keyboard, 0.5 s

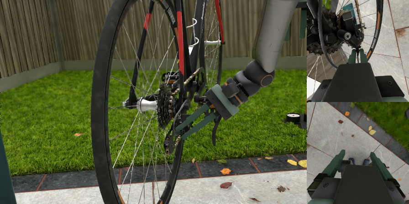R 503 142 1199, 0 100 0, 86 0 52, 80. L 53 304 753, -81 59 1, 54 76 -36, 12. Camera 736, -2 28 96, 100 7 0

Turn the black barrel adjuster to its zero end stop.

L> d1 f2 s1 i5 e6 j19 x12
